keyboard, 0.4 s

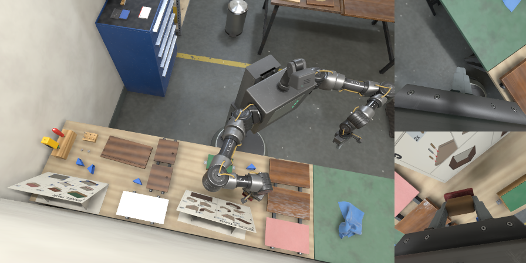R 320 1357 198, 0 100 0, -79 0 61, 56. L 924 1376 497, 18 94 -29, -85 0 -53, 0. Base. Camera 1518, 1 92 40, 100 -1 0

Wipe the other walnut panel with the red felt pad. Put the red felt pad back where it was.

R> a1 w1 x9 L> f1 s1 B -5 1 -12.6
